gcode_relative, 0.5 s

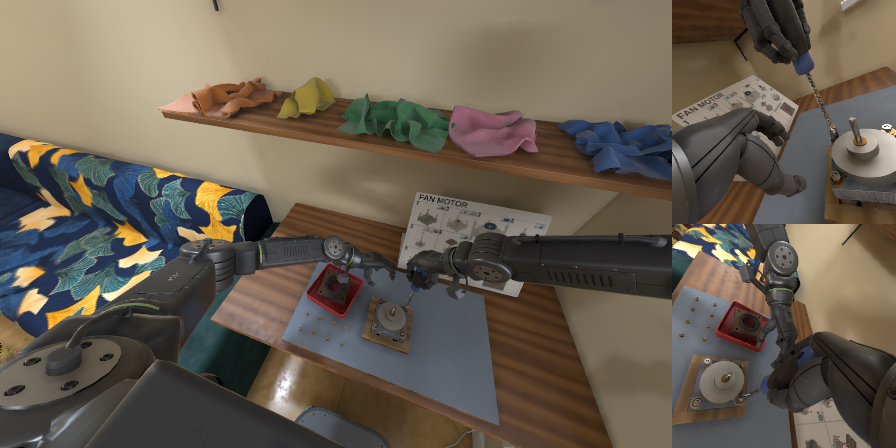R 478 -72 245, -6 -3 -100, 53 84 -6, 21, tips 12 22 104, 21 56 106, 5 55 105, -9 36 47, -18 35 43. L 518 14 141, -4 -43 -90, -51 79 -35, 49, tips 13 -8 104, 20 -70 106, 5 -70 105, -8 -34 55, -18 -33 50. Base. Camera 130 29 753, 66 23 -71, 33 -94 0

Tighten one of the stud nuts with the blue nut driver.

T1 G91 G1 X4.1 Y-1.3 Z4.8 A0.4 B-0.7 C-32.7 S6.7
T2 G91 G1 X-0.3 Y-0.7 Z0.1 A0.0 B0.0 C0.0 S49.6
